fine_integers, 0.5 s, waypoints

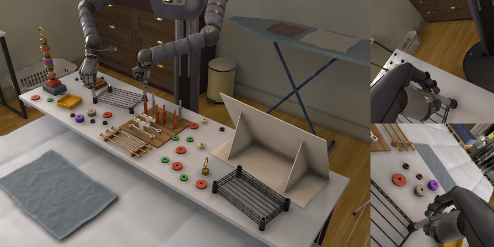R 512 -302 102, 0 0 -100, 99 12 0, 12, tips 14 33 125, 24 60 125, 6 60 125, -10 40 66, -21 39 60. L 413 -59 102, 1 -1 -100, 77 64 0, 10, tips 16 -35 124, 24 -58 125, 7 -61 125, -10 -43 56, -22 -41 51. Base. Camera 1906 650 982, -78 -26 -57, -31 95 0
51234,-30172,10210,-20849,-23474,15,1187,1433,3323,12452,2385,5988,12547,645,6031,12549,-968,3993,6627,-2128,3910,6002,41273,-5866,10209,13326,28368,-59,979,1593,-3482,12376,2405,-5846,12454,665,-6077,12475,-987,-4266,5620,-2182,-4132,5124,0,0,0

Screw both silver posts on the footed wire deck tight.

51322,-29992,10219,-25795,-17887,-93,0,1629,3715,12352,2384,5974,12544,649,5630,12450,-1055,3999,6582,-2093,3832,5948,41249,-6085,10301,19352,24744,-11,0,1599,-5031,11827,2201,-5192,12254,564,-5316,12170,-1004,-4233,5628,-2145,-4133,5118,-12,0,0
